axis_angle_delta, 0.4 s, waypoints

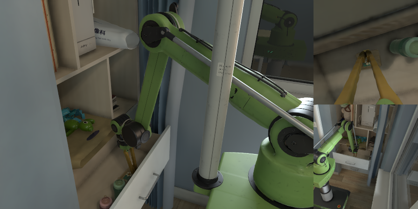R 266 600 74, -2 -23 -97, -100 9 0, 0. Camera -593 135 950, 82 33 -47, 38 -92 1

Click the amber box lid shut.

position: 0.0 -0.1 -0.1; rotation: -1.00 0.00 -0.01 0.8
